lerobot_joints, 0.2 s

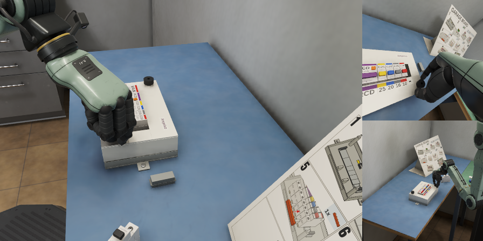R joints 83 -9 124 -6 -79 8, 133 -421 81, 0 0 -100, -3 -100 0, 17, tips 20 31 149, 20 82 150, 8 52 89, -13 49 79. Torso joints 741. Base. Camera -196 -732 451, 71 35 -61, 46 -89 3
{"j1.pos": 82.7, "j2.pos": -8.6, "j3.pos": 124.3, "j4.pos": -5.6, "j5.pos": -79.1, "j6.pos": 8.2, "grip.pos": 15, "thumb_x.pos": 19.8, "thumb_y.pos": 30.9, "thumb_z.pos": 148.5, "index_x.pos": 20.0, "index_y.pos": 81.9, "index_z.pos": 149.8, "middle_x.pos": 8.3, "middle_y.pos": 51.9, "middle_z.pos": 89.0, "ring_x.pos": -13.4, "ring_y.pos": 48.6, "ring_z.pos": 79.3, "t1.pos": 740.6, "forward.pos": 0.0, "left.pos": 0.0, "turn_left.pos": 0.0}

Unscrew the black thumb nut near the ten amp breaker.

{"j1.pos": 79.6, "j2.pos": -8.4, "j3.pos": 124.1, "j4.pos": -11.9, "j5.pos": -80.6, "j6.pos": 17.8, "grip.pos": 15, "thumb_x.pos": 20.0, "thumb_y.pos": 31.2, "thumb_z.pos": 148.6, "index_x.pos": 19.6, "index_y.pos": 81.7, "index_z.pos": 149.8, "middle_x.pos": 8.3, "middle_y.pos": 52.0, "middle_z.pos": 89.2, "ring_x.pos": -13.4, "ring_y.pos": 48.8, "ring_z.pos": 78.5, "t1.pos": 740.6, "forward.pos": 0.0, "left.pos": 0.0, "turn_left.pos": 0.0}
